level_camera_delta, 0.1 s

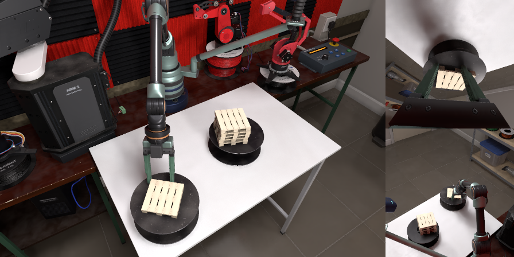R -94 672 467, 1 94 -33, 100 -3 -5, 57. Camera 758, 0 70 71, 100 0 0

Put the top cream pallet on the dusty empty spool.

R500500500500500500510
